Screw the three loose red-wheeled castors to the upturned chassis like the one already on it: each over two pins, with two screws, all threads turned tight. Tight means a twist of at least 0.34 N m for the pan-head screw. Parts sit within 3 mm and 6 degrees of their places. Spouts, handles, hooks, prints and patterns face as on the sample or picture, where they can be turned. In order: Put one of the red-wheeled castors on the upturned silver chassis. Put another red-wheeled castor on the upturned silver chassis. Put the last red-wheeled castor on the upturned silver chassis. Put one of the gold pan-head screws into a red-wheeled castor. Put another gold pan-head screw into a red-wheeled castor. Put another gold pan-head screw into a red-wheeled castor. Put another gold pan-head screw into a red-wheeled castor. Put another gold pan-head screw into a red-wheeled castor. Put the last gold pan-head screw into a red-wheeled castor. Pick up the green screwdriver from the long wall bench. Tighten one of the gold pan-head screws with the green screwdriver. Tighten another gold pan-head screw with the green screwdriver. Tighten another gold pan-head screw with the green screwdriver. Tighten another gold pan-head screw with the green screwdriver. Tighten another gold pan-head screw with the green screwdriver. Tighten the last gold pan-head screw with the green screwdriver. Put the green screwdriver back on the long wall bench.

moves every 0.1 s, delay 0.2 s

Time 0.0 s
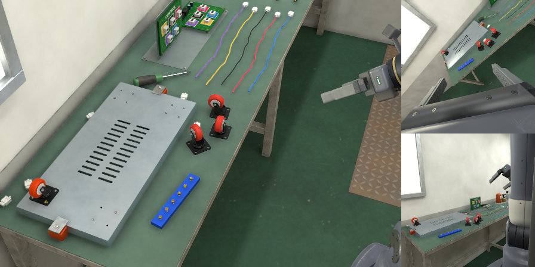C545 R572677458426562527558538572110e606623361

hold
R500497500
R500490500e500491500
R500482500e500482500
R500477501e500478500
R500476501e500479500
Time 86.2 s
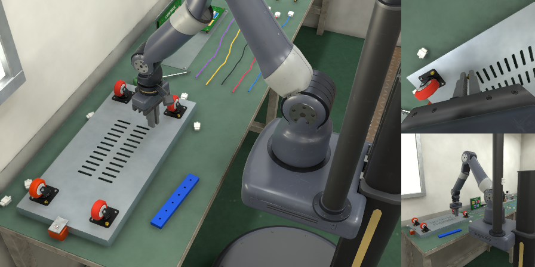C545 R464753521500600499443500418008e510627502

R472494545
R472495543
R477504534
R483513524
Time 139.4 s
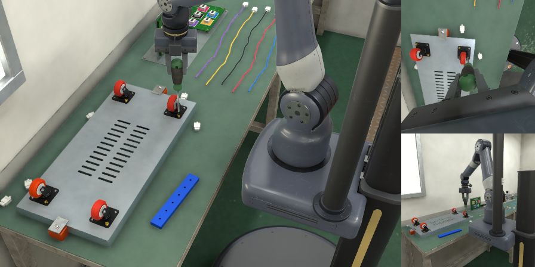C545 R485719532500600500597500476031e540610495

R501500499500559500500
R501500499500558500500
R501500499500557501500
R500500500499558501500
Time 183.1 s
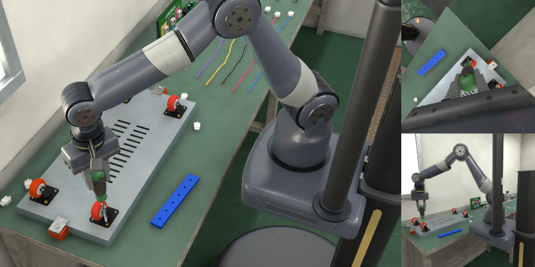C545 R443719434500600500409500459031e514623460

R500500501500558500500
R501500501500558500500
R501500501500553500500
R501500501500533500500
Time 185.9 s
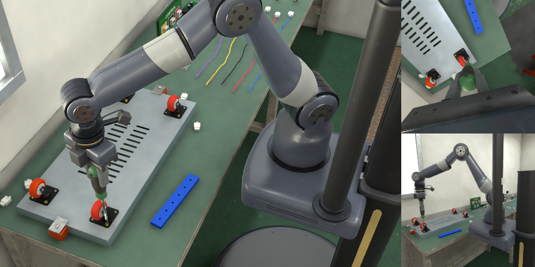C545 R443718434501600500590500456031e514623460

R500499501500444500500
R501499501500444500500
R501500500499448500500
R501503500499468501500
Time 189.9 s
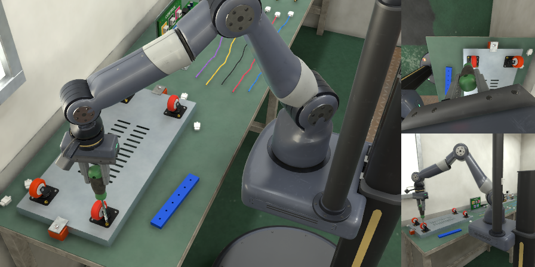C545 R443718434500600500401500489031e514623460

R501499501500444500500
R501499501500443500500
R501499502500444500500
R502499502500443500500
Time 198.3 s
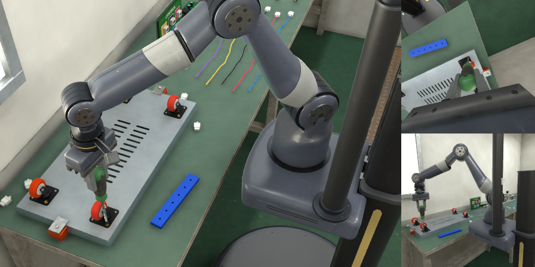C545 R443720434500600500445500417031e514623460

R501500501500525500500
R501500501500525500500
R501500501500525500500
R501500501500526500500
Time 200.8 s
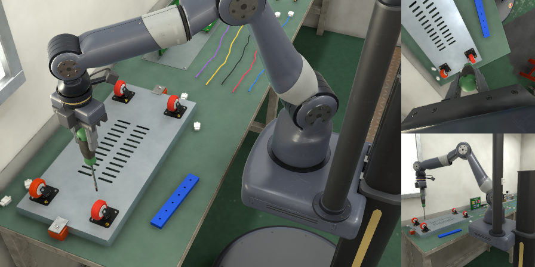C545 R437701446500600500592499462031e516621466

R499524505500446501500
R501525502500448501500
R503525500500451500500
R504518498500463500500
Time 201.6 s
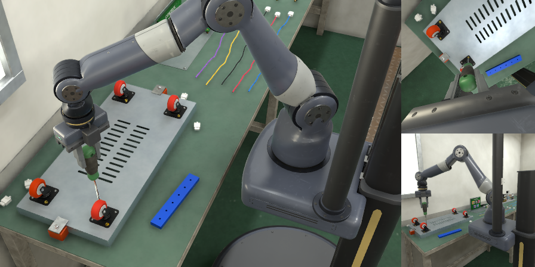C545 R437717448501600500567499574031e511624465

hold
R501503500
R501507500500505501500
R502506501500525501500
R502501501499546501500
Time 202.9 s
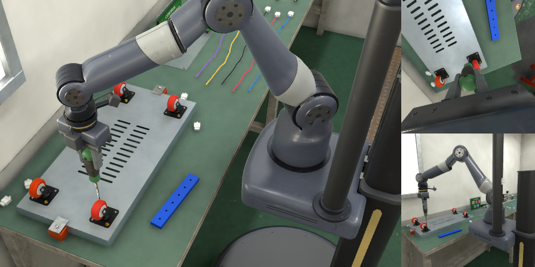C545 R438719448500600501573500432031e511624465

R501500500499559500500
R501500500499558501500
R501500500500559501500
R500500500500559501500
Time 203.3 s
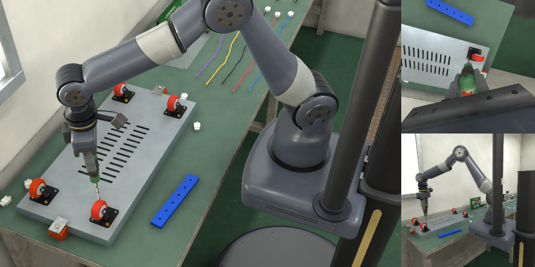C545 R438719448500600500493500400031e511624465

R500500500499560501500
R500500500499560501500
R500500500499558501500
R500500500500556500500
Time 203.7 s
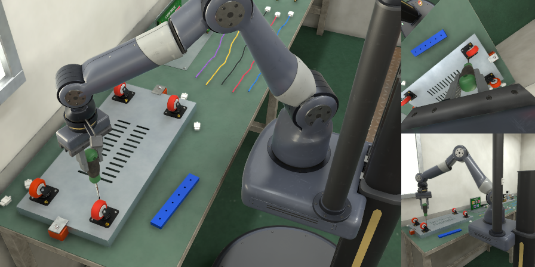C545 R438719447500600500424500435031e511624465

R500500501500543500500
R501500501500528501500
R501500501500521501500
R501500501500519501500
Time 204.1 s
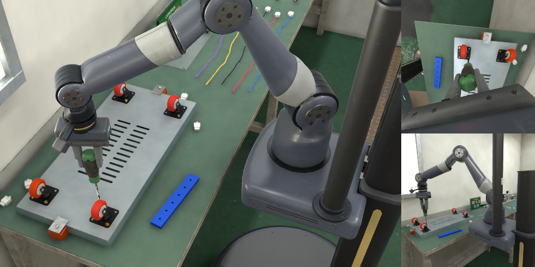C545 R437719447501600500400501507031e511624465

R501500501500519500500
R501500501500522500500
R500500501500536500500
R500500501499547500500
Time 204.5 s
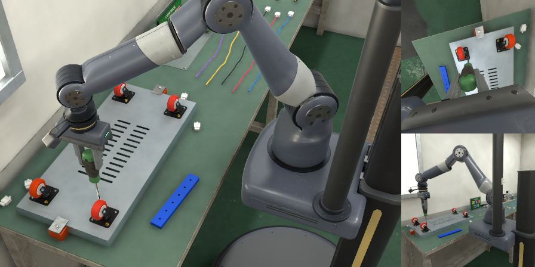C545 R437719447500600500409500541031e511624465

R501500501499533500500
R501500501500511501500
hold
hold
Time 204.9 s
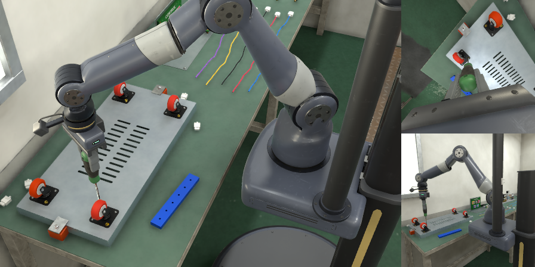C545 R437719447500600500439500579031e511624465

R501496501500495500500
R501493501500487500500
R501494500500470500500
R502497500500453500500
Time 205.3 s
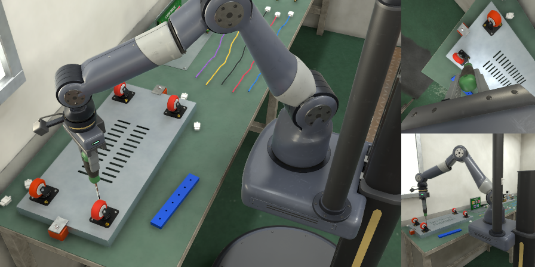C545 R437719447500600500438500578031e511624465

R502498501500445500500
R502498501500444500500
R502499501500443500500
R502500501500444500500
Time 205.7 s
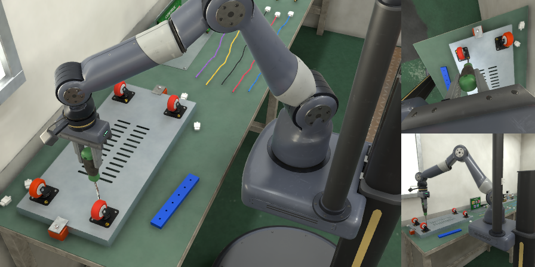C545 R437718447500600500404500527031e511624465

R501499501500444500500
R501499501500443500500
R502499502500443500500
R502499502500443500500
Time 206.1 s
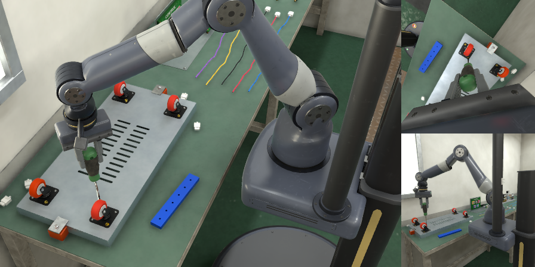C545 R438718447500600500422500437031e512624465

R501499501500443500500
R501499501500443500500
R501499501501443500500
R501499502501443500500
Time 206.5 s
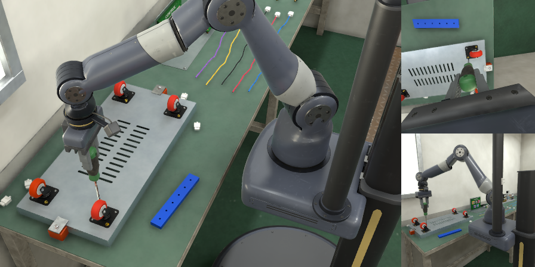C545 R438718447500600500497500400031e512623466

R501499501500444500500
R501499501500443500500
R501499501500444500500
R500499501500443500500
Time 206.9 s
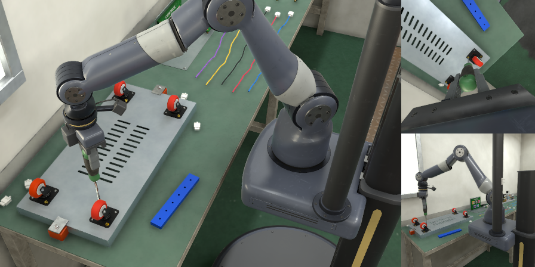C545 R438718448500600500566500425031e512624465

R500499501500444500500
R501499501500443500500
R501499500500443500500
R500499500500447500500
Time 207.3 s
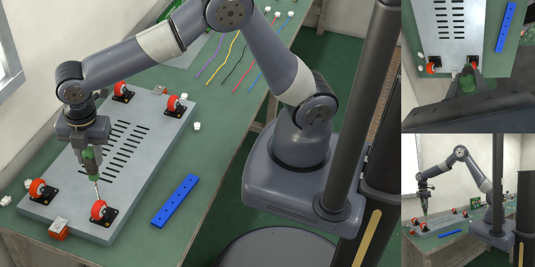C545 R437718448500600500599500511031e511624466

R500502501500467501500
R501505501500492501500
R502504501500522500500
R502501501500546500500
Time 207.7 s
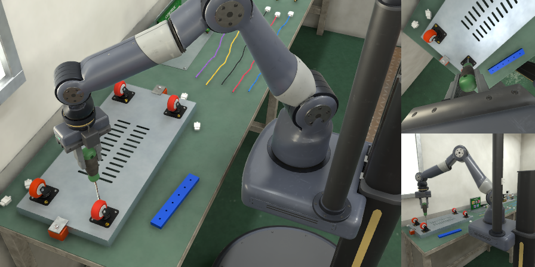C545 R437719448500600500575500566031e511624465

R502500501499556501500
R502500501499558501500
R501500500499558500500
R501500500499558500500
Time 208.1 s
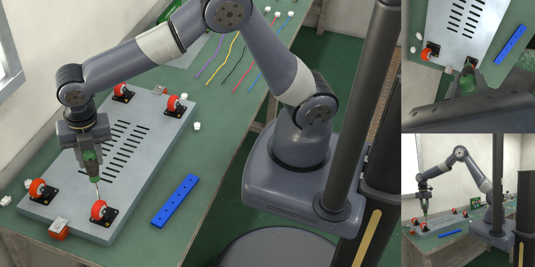C545 R438719448500600500600500505031e511624465

R501500500499558500500
R501500500499558501500
R501500500499558501500
R501500500499557501500
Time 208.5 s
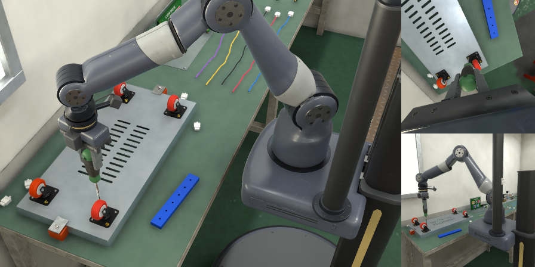C545 R438719448500600501567500426031e511624465

R501500500499557501500
R501500500499558501500
R500500500499558501500
R500500500499558500500
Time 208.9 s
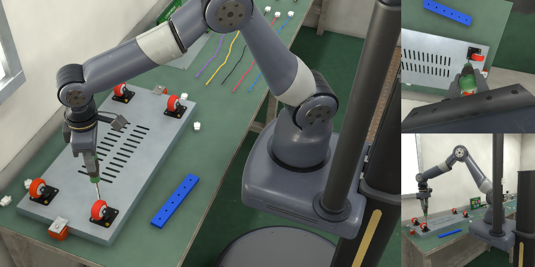C545 R438719448500600500488500401031e511624465

R500500500500557500500
R500500500500557501500
R501500500500557501500
R500500501499558501500
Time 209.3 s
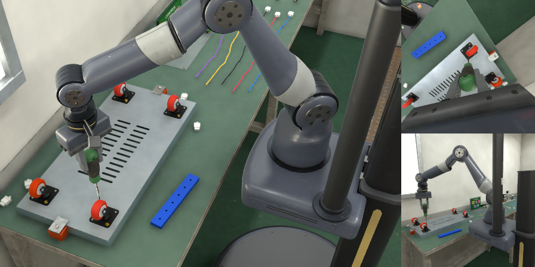C545 R438719447501600500416501446031e511624465

R500500501499558501500
R500500501500558501500
R500500501500557501500
R500500501500554500500
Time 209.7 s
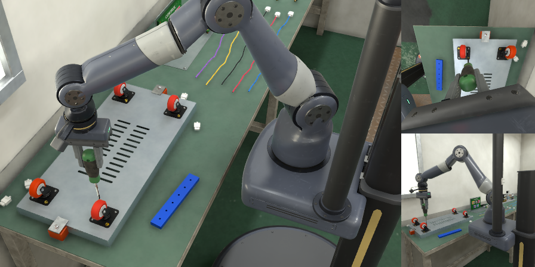C545 R437719447500600500402500519031e511624465

R501500501500533500500
R501500501500511501500
hold
hold
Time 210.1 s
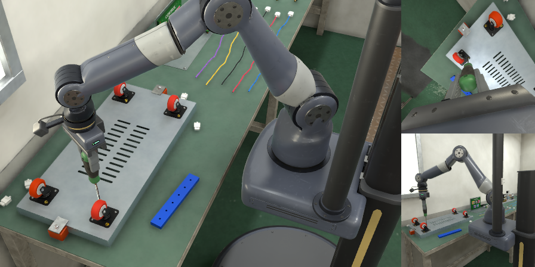C545 R437719447500600500439500580031e511624465

R501496501500495500500
R501493501500487500500
R501494500500470500500
R502497500500453500500
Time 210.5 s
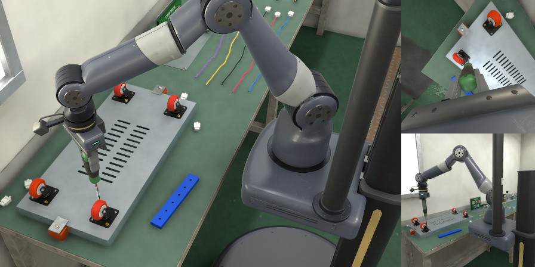C545 R437719447500600500438500578031e511624465

R502499501500444500500
R502499501500444500500
R502499501500443500500
R502499501500444500500
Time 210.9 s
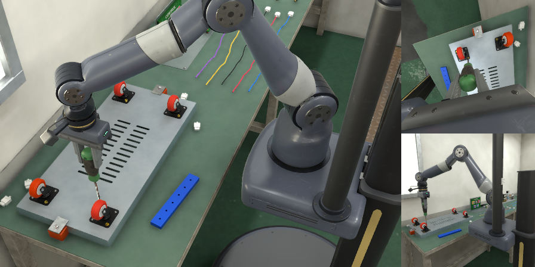C545 R437718447500600500404500527031e511624465

R502499501500444500500
R501498501500444500500
R501498501500444500500
R501499502500444500500
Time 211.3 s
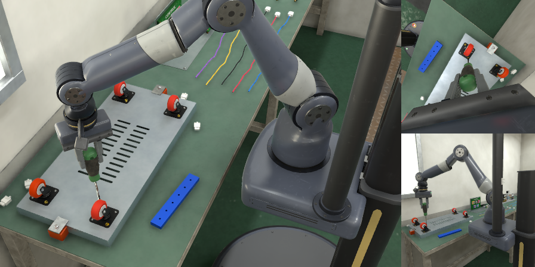C545 R438718447500600500423500436031e512623465

R502500502500443500500
R501499502501444500500
R501499501501443500500
R501499501500443500500
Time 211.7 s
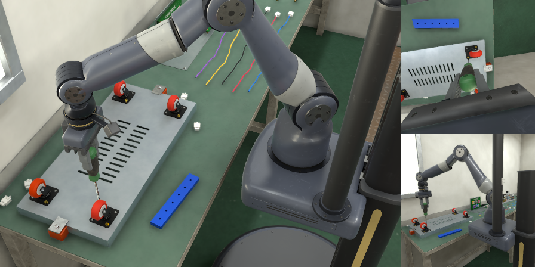C545 R438718448500600500497500400031e512623465

R501499501500443500500
R501499501500444500500
R500499501500444500500
R500499501500444500500
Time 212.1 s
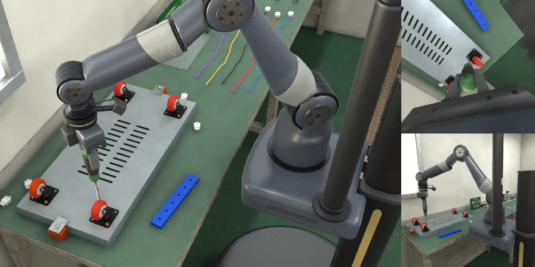C545 R438718448500600500574500432031e512624465

R501499501500444500500
R501499501500444500500
R501499500500443500500
R500499500500446501500
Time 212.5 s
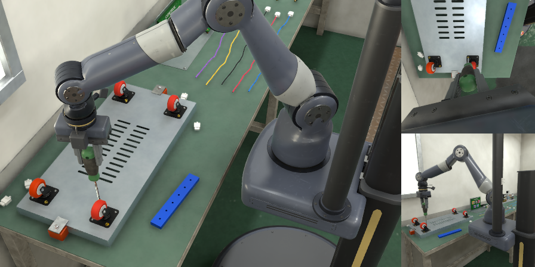C545 R437718448500600500599500510031e511624466

R501502500500467501500
R501505501500492500500
R501504501500522500500
R502501501500546500500
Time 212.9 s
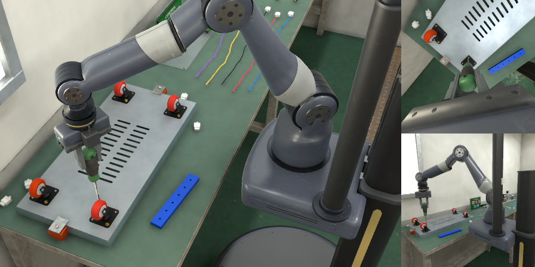C545 R437719448500600500576500565031e511624465

R502500501499556501500
R502500501499557501500
R501500501499558500500
R501500500499558500500
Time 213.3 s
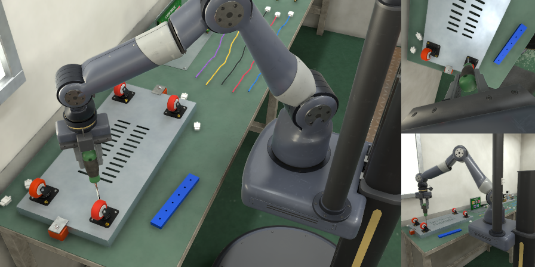C545 R438719448500600500600500505031e511624465

R501500500499558500500
R502500500500558501500
R501500500499558501500
R501500500499557501500
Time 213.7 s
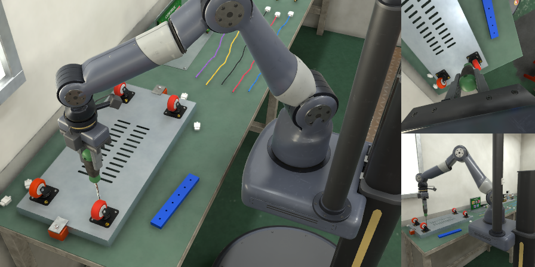C545 R438719448500600501568500426031e511624465

R501500500499558500500
R501500500499558501500
R501500500499558501500
R500500500499558500500
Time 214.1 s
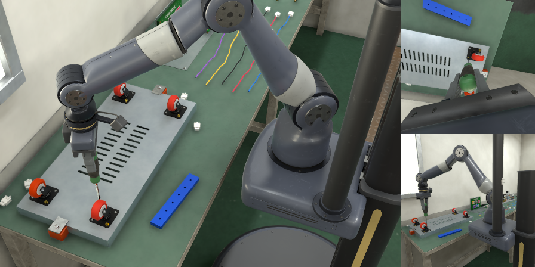C545 R438719448500600501488501401031e511624465

R500500500499557500500
R500500500500558501500
R501500500500558501500
R500500501499557501500
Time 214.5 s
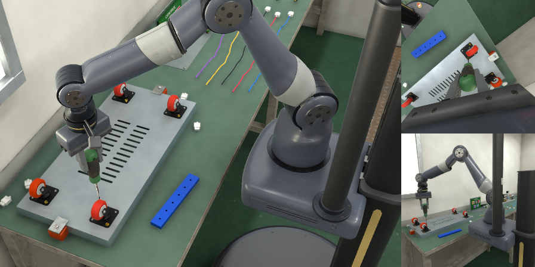C545 R438719447500600500423501436031e511624465

R500500501499558501500
R500500501500558500500
R500500501500558500500
R501500501500553501500
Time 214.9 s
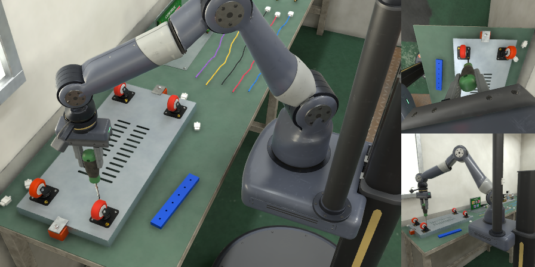C545 R437720447500600500405500530031e511624465

R501500501500533501500
hold
R501500501500502500500
hold
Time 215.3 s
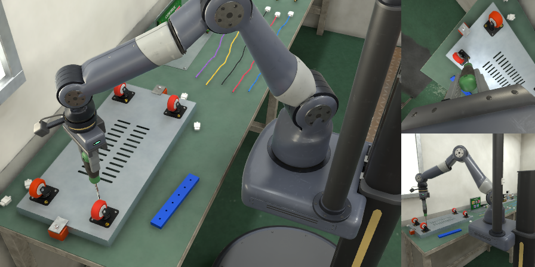C545 R437720447500600500439500579031e511624465

R501500501
R501499501500499500500
R501496501500495500500
R501493501500487500500
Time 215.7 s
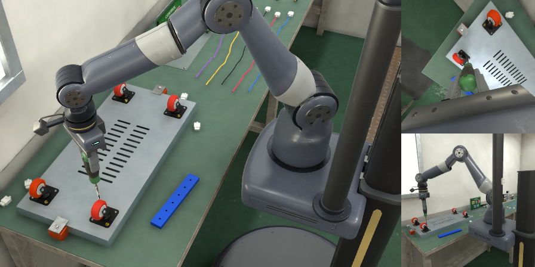C545 R437720447500600500440500580031e511624465

R501494500500470500500
R502497500500453500500
R502499500500445500500
R502499501500444500500
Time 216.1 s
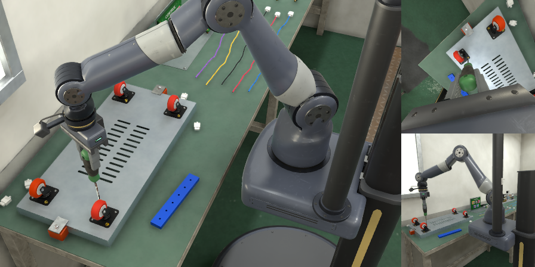C545 R437718447500600500423500564031e511624465

R502499501500443500500
R502498501500443500500
R501498501500443500500
R501499501500443500500
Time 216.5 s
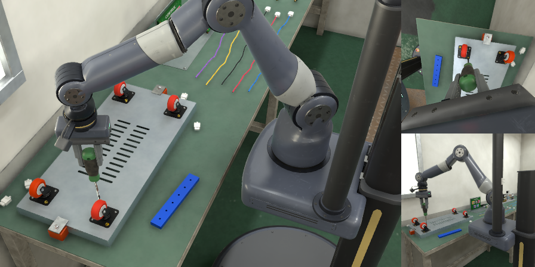C545 R438718447500600500401500485031e512624465

R502500502500444500500
R502499502500444500500
R501498502500443500500
R501499501500443500500
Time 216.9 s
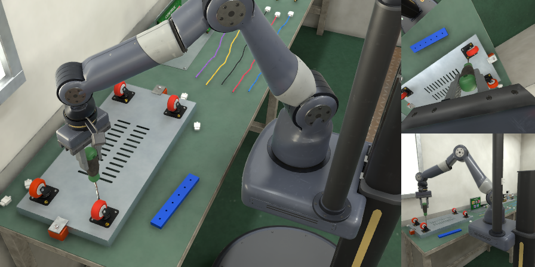C545 R438718447500600500455500411031e512623465

R501500501501443500500
R501499501501443500500
R501499501500443500500
R501499501500443500500
